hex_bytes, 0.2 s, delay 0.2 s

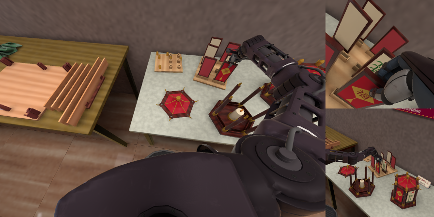R 403 457 538, 0 100 -1, 40 1 92, 5, tips 13 30 105, 20 48 105, 5 47 105, -8 34 51, -18 33 45. Base. Camera 628, 0 88 47, 100 0 0

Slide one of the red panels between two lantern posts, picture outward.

7FB7F46D4800800800FFF800800800800800800800800800800800800800800800800800800
